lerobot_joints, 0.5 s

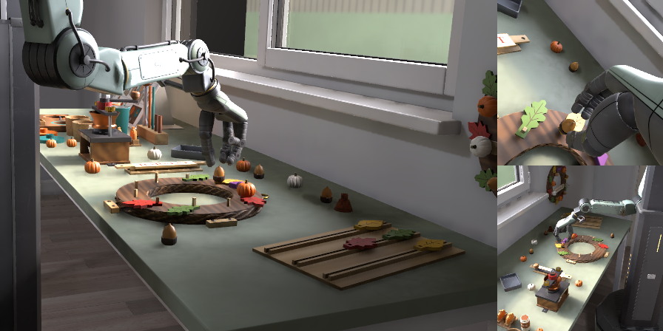R joints -99 5 91 -7 -60 11, 0 538 85, 0 0 -100, 2 100 0, 31, tips 19 31 149, 31 81 150, 8 82 150, -14 49 74. Torso joints 762. Base. Camera 1035 -559 380, -64 74 -20, 75 66 5
{"j1.pos": -98.7, "j2.pos": 5.2, "j3.pos": 91.0, "j4.pos": -6.8, "j5.pos": -59.7, "j6.pos": 11.3, "grip.pos": 27, "thumb_x.pos": 19.3, "thumb_y.pos": 31.1, "thumb_z.pos": 148.7, "index_x.pos": 30.9, "index_y.pos": 81.0, "index_z.pos": 150.3, "middle_x.pos": 8.2, "middle_y.pos": 81.8, "middle_z.pos": 149.9, "ring_x.pos": -13.5, "ring_y.pos": 49.4, "ring_z.pos": 74.4, "t1.pos": 761.7, "forward.pos": 0.0, "left.pos": 0.0, "turn_left.pos": 0.0}

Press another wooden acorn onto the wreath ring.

{"j1.pos": -100.4, "j2.pos": -10.1, "j3.pos": 110.8, "j4.pos": -22.3, "j5.pos": -70.8, "j6.pos": 37.9, "grip.pos": 53, "thumb_x.pos": 19.5, "thumb_y.pos": 15.8, "thumb_z.pos": 148.8, "index_x.pos": 30.9, "index_y.pos": 96.3, "index_z.pos": 150.1, "middle_x.pos": 8.2, "middle_y.pos": 96.1, "middle_z.pos": 149.9, "ring_x.pos": -13.5, "ring_y.pos": 48.3, "ring_z.pos": 79.5, "t1.pos": 761.7, "forward.pos": 0.1, "left.pos": 0.0, "turn_left.pos": 0.0}
